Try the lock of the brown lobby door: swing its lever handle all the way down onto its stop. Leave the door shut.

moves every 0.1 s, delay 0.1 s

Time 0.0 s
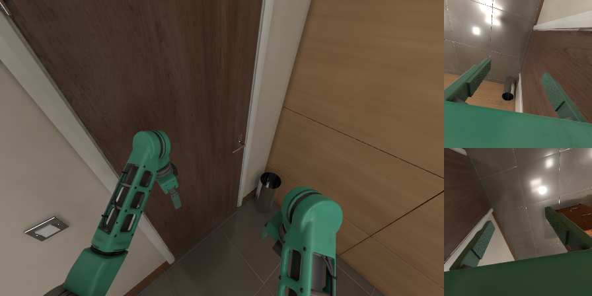C542 R540636286500600500563500422104e512599200 L451638336500600500437500578104e425610252

hold
B500501497
B500504490
B499508480
B499513469
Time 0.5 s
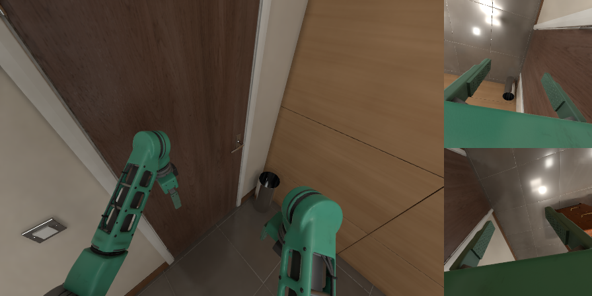C542 R541636286500600500562500422104e512599200 L452638336500600500438500578104e425610252

B499517459
B499521449
B499524440
B499527434
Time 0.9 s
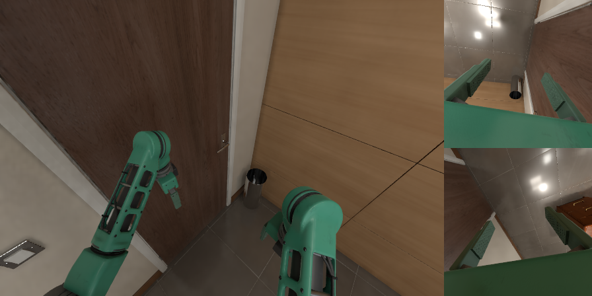C543 R542637283500600500562500422104e514600197 L453638333500600500438500578104e426611248

B499529427
B499532422
B499533418
B499534417
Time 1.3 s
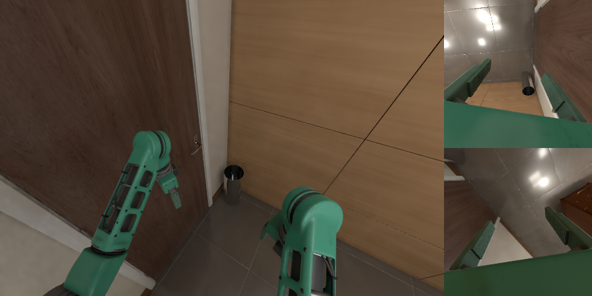C542 R543637282500600500560500420104e514601197 L456639335500600500440500580104e427612250

B499534416
B499535415
B499534417
B499532421
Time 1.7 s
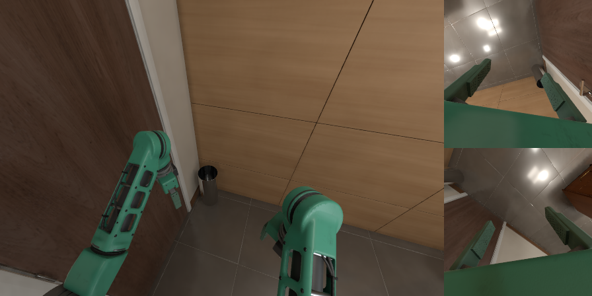C542 R540639287500600500562500421104e512602201 L452640337500600500438500579104e425613254

B499530425
B499527432
B499525438
B499522446
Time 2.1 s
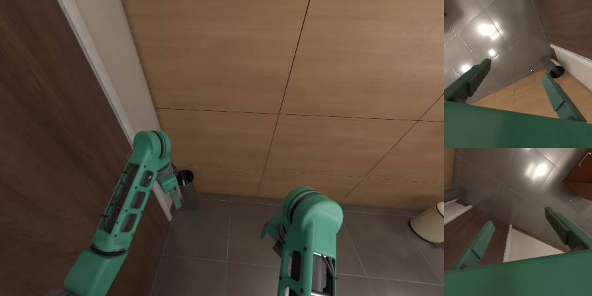C542 R540642286500600500561500421104e511605201 L452643337500600500439500579104e424616253

B499518455
B499514465
B500510475
B500506486
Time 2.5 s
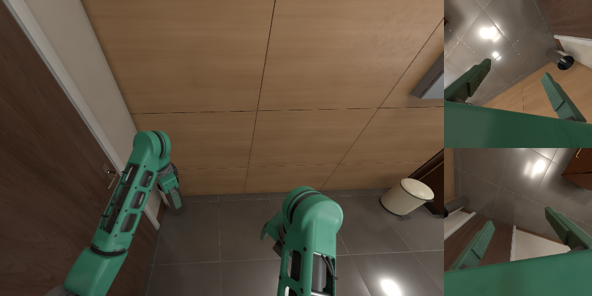C543 R547638285500600500563500422104e519601199 L458640335500600500437500578104e432612250

hold
hold
hold
hold
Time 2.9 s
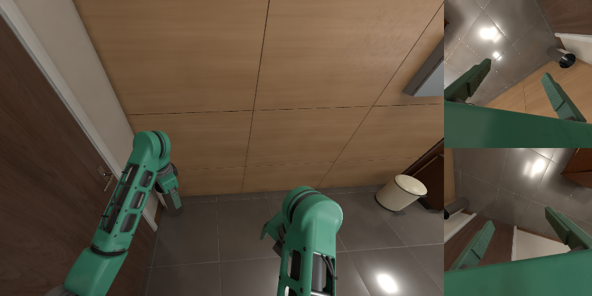C543 R547638285500600500563500423104e519601199 L457640334500600500437500577104e432613250

L492503505500505503500
L483506510499512506500
L470510518498519510500
L461513524497525512500e502498515
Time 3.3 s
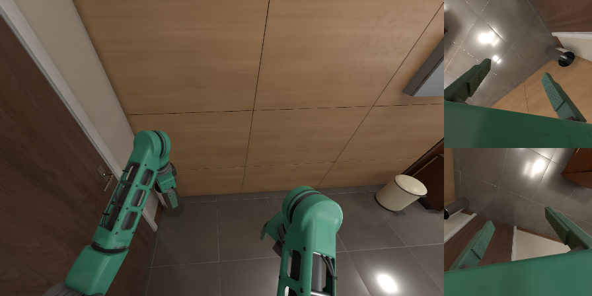C543 R547638285500600500563500423104e519601199 L453641337495600499445498583104e432612251

Re500500500 L454516529495528514500e502505521
L452517530494528514500
L451517531493528514500
L450517531492528513500
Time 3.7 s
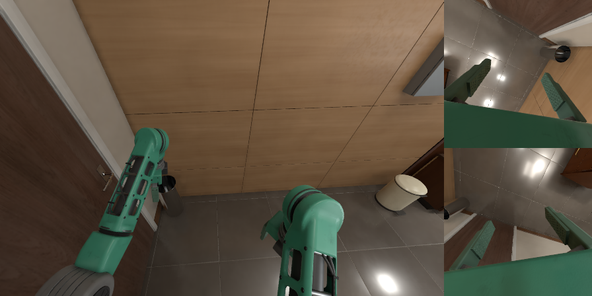C543 R547637285500600500563500423104e519600199 L436647347477597497478498598104e433611259

L448518532491528513500e498498522
L448518532490528513460e497497523
L448519532488528513460
L448520532487527512460
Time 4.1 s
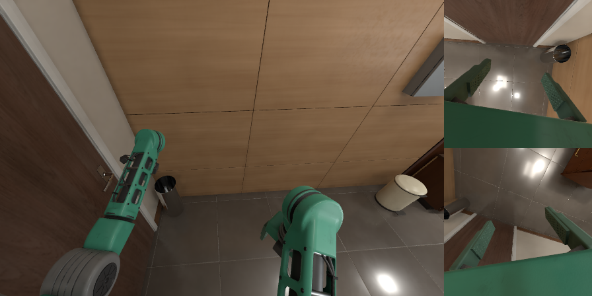C543 R547638285500600500563500423104e519601199 L416654359460592496515511598104e433611268

L448519531486526512500
L449518530485526511460
L451518528484526511460
L453518527483525510462
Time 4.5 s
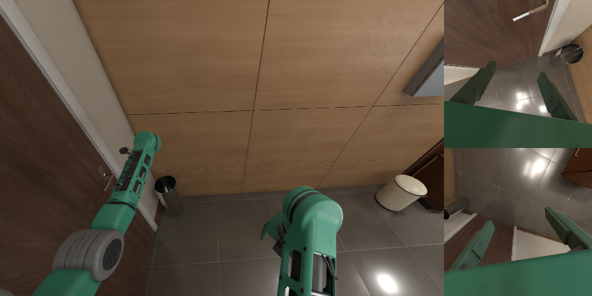C543 R547638285500600500563500423104e519601199 L396662371445584494544534583079e430611278

L455518525482525510500
L457517523481524510500
L460517520480524509500
L463517516479523508500
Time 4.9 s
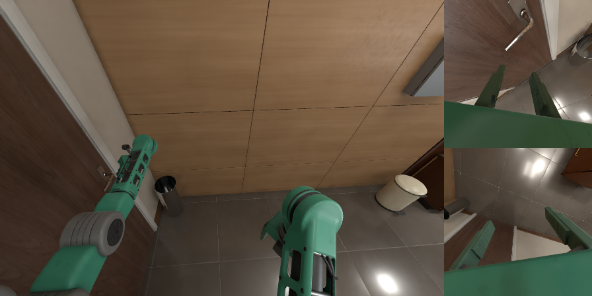C543 R547638285500600500563500423104e519601199 L379668380433574494560559554046e427609289

L467516513478523507500
L471515509478522507500
L480512505483517505500
L488508502488512502500
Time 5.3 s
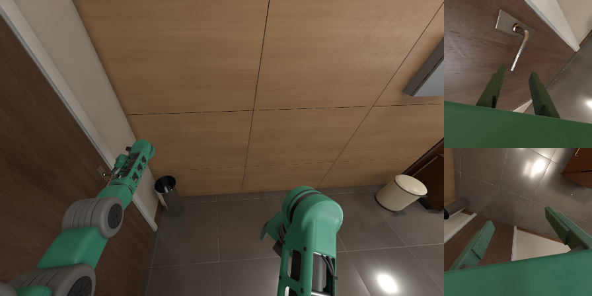C543 R547638285500600500563500423104e519601199 L367674384425566494564575516045e424606298

L494504501494506501500
hold
L500500501500501500500
hold
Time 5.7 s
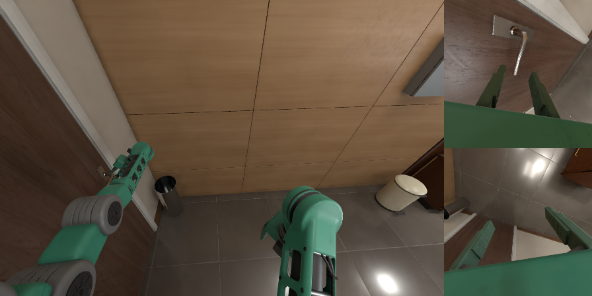C543 R547638285500600500563500423104e519601199 L364676385423564494564577505045e423606299

Le500513497
Le500513498
hold
Le500509499
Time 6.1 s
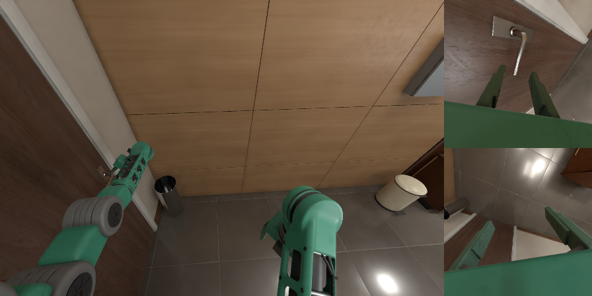C543 R547638285500600500563500423104e519601199 L364676385424564495564576505045e423607298

Le500509499
Le500509499
Re500499500 Le500507499
hold
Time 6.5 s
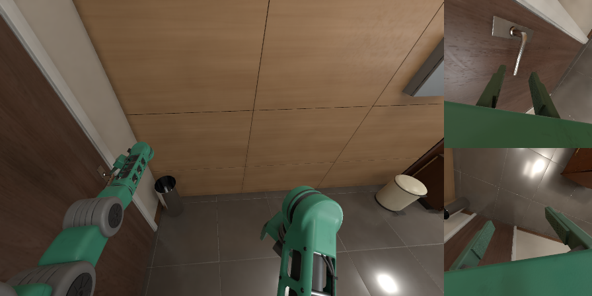C543 R547638285500600500563500423104e519601199 L364676385424564495564577505045e423608298

hold
hold
L492508496
L483516491
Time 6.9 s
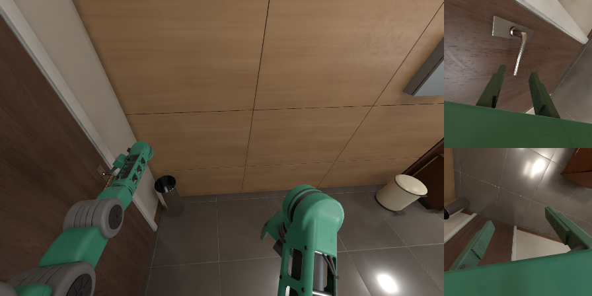C543 R547637285500600500563500423104e519600199 L364675385424564495564577505045e423608298

L473525486
L469526487
L468528489501500500500
L468528490
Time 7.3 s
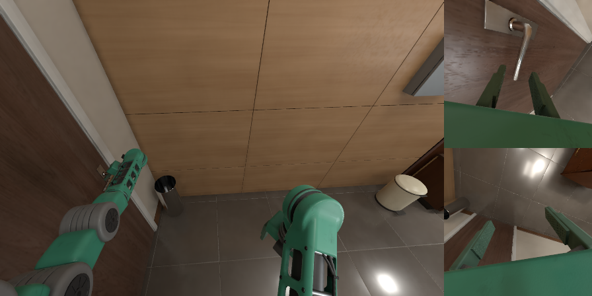C543 R547637285500600500563500423104e519600199 L354684380424564495564576505045e420611296

L475522493
L483514496
L493507499
L497503500501500500500
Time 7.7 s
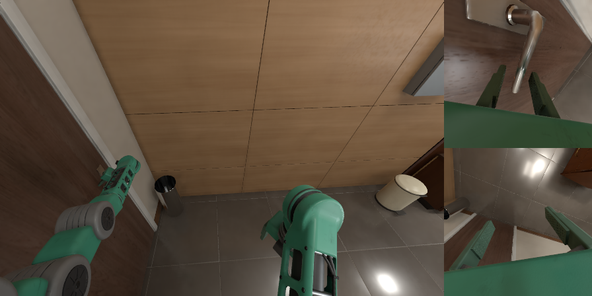C543 R547637285500600500563500423104e519600199 L345692378424564495564576505045e416613297

hold
L500499500500500500460
L501500500500500500460
L501500500500500500460
hold
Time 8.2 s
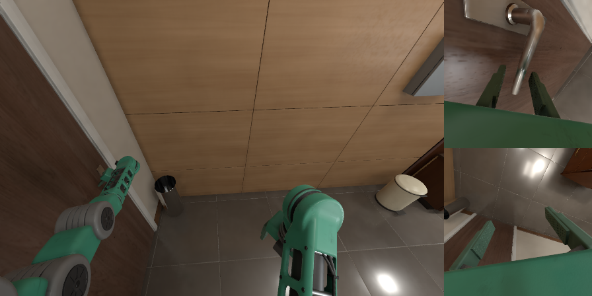C543 R547637285500600500563500423104e519600199 L345692378424564495564576506045e415613297

L500500500
L500500500500500500460
L500500500500500500466
hold
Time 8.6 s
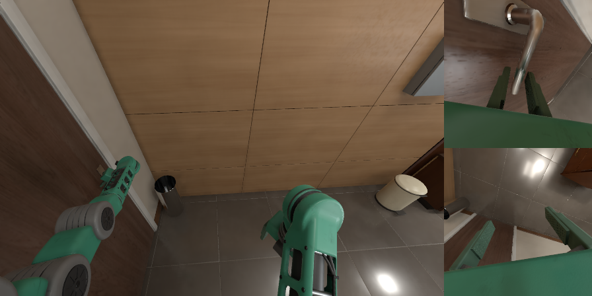C543 R547637285500600500563500423104e519600199 L345692378424564495564576506025e415613297

hold
hold
hold
hold
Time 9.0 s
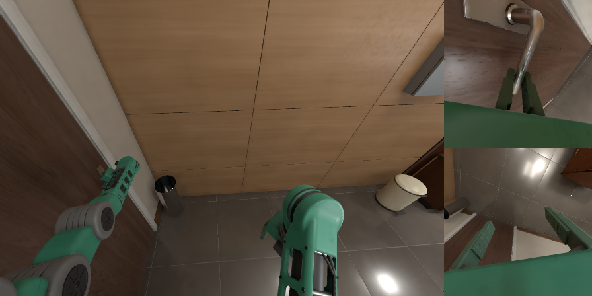C543 R547637285500600500563500423104e519600199 L345692378424565495564576507016e415613297

L499503501503501501500
L498506502507501501500
L497510503513501502500
L496513504516501502500
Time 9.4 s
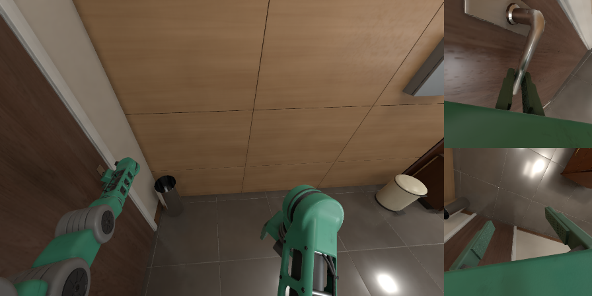C543 R547637285500600500563500423104e519600199 L345693378423564499564576512016e416615295

L496514506519501502500
L496514507519502502500
L496514508520502502500
L496513509519501502500
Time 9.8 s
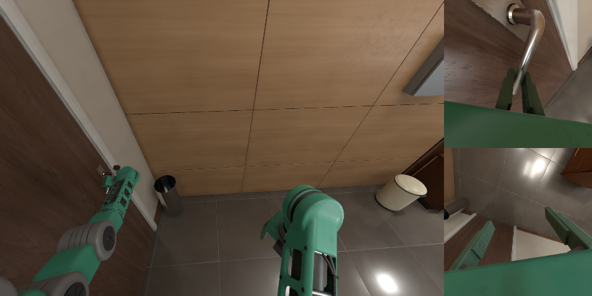C543 R547637285500600500563500423104e519600199 L345698380422561516562572531016e417622287

L496512510519501502500
L496511510517501502500
L496509509514501502500
L496507508511501501500
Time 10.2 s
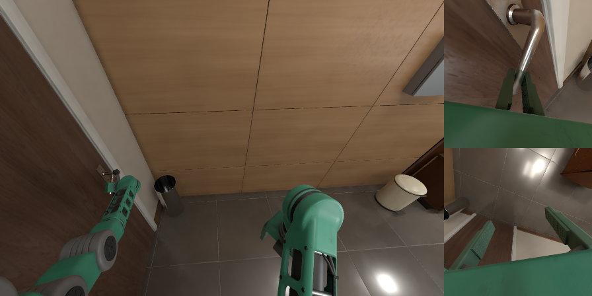C543 R547637285500600500563500423104e519600199 L345702383421554529561564547016e418627283

L496506507509501501500
L496505506507501501500
L496504505505501501500
L496503503503501501500e497496505
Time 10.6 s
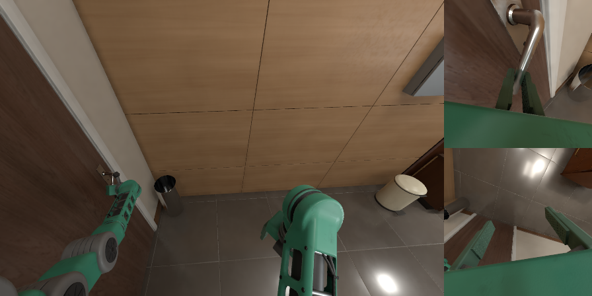C543 R547637285500600500563500423104e519600199 L344704386420548537560557556016e418629282

Le497495505
hold
hold
hold
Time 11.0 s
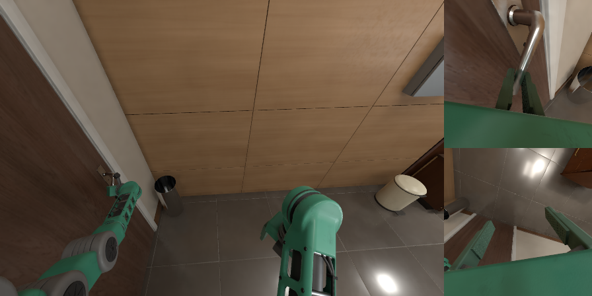C543 R547638285500600500563500423104e519600199 L344705386420546538560556557016e418629283

hold
L496501500495500499500
L497498497490500499500
L497494493484500499500
L497492491481500499500
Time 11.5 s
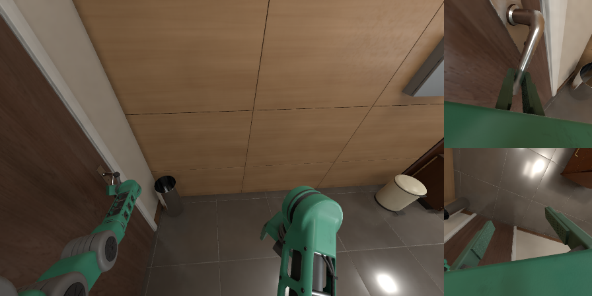C543 R547638285500600500563500423104e519600199 L344705385421550535560559553016e418628283

L497490491479500499500
L497490491479500499500
L497489492479501499500e497488512
L497488493479501499500e496488515
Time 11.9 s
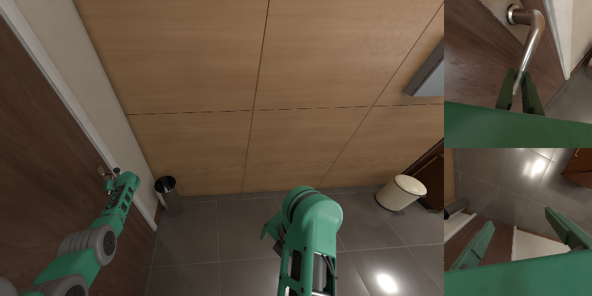C543 R547638285500600500563500423104e519600199 L345701381422559520562570536016e418624285

L497487493479501499500
L497487494479500499500
L497489495483500499500
L497493497488500499500
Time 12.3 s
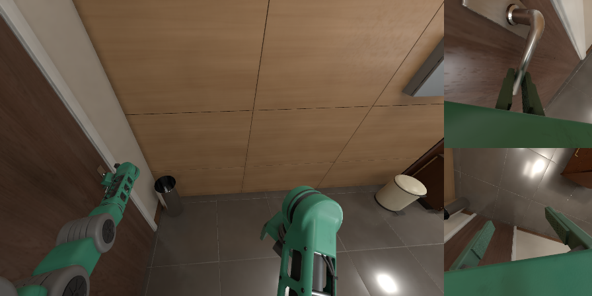C543 R547638285500600500563500423104e519600199 L345695378423564504563576516016e416619291

L497496498492500500500
L497497499494500500500
L496498499495501500500
L496499499496501500500
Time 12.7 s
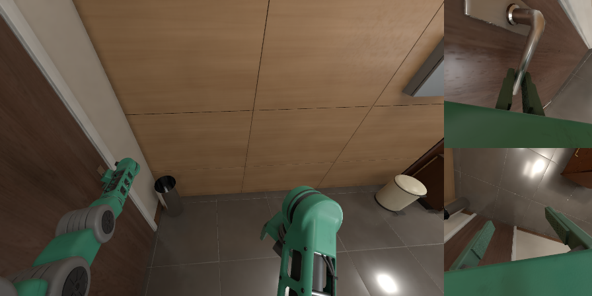C543 R547638285500600500563500423104e519600199 L345693378424564497564576509016e416615296

L496499499497501500500
L496499499497501500528
hold
hold
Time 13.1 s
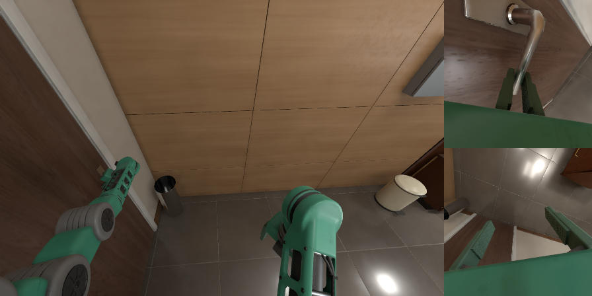C543 R547638285500600500563500423104e519600199 L345693378424565496564576507016e415614297

hold
hold
hold
hold
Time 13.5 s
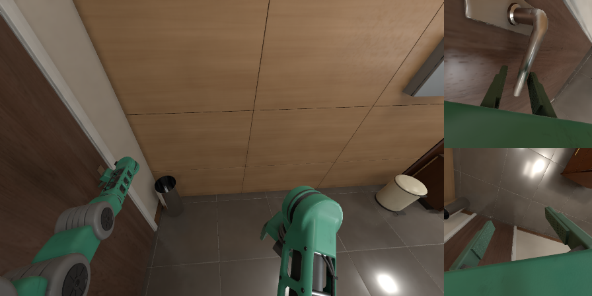C543 R547638285500600500563500423104e519600199 L344693378424564495564577506043e415614297

hold
L502499500
L507495501
L515488501
L526479502
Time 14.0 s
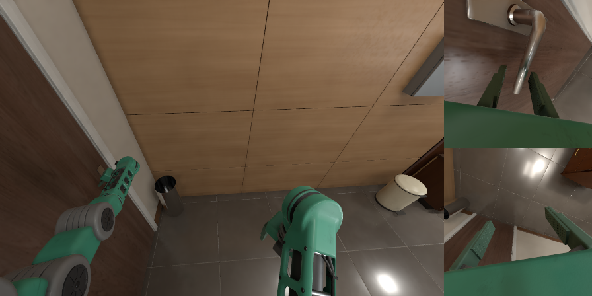C543 R547638285500600500563500423104e519600199 L345692378424564495564577505044e415614297

L534472502
L540467503
L542465503
L540467503
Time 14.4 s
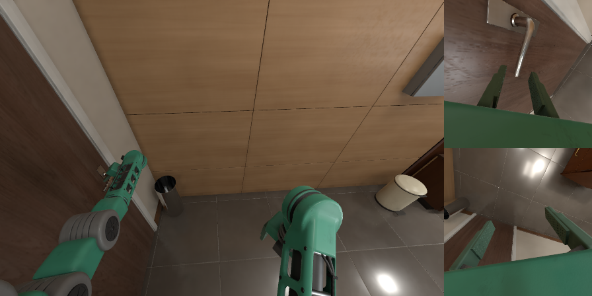C543 R547638285500600500563500423104e519600199 L359681379424564496564576505044e421614292

L534472502
L521482501
hold
hold
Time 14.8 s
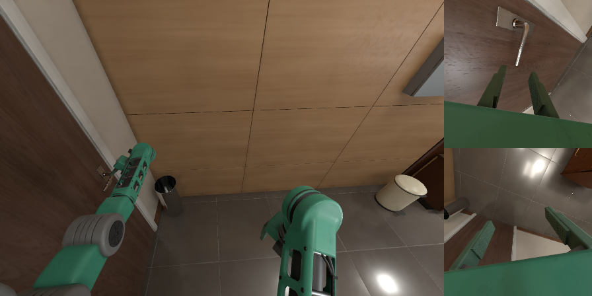C543 R547638285500600500563500423104e519600199 L370671379424564496564576505044e426613289

hold
hold
hold
hold
